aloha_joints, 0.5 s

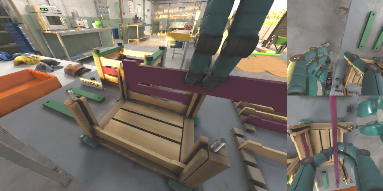R joints 91 58 -67 129 -80 87 117, 314 -101 234, -10 6 -99, -89 45 12, 1, tips 0 -9 144, 12 10 146, -12 10 147. L joints 101 106 -87 138 -78 78 31, 299 329 252, 0 0 -100, 93 -36 0, 39, tips 0 29 145, 12 -27 146, -12 -28 147. Torso joints 471. Base. Head -5 38. Camera 194 -8 294, 78 -7 -62, -9 -100 0
[1.757, 1.854, -1.518, 2.415, -1.359, 1.369, 0.533, 0.31, 0.000, 0.029, 0.145, 0.012, -0.027, 0.146, -0.012, -0.028, 0.147, 1.596, 1.012, -1.177, 2.247, -1.392, 1.516, 2.049, 0.01, 0.000, -0.009, 0.144, 0.012, 0.010, 0.146, -0.012, 0.010, 0.147, 0.471, 0.000, 0.000, 0.000, -0.088, 0.664]

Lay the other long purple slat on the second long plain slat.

[1.757, 1.854, -1.518, 2.415, -1.358, 1.369, 0.533, 0.31, 0.000, 0.029, 0.145, 0.012, -0.028, 0.146, -0.012, -0.028, 0.147, 1.692, 0.653, -1.230, 2.073, -1.446, 1.513, 2.232, 0.00, 0.000, 0.020, 0.127, 0.012, -0.014, 0.133, -0.012, -0.016, 0.133, 0.471, 0.000, 0.000, 0.000, -0.087, 0.664]
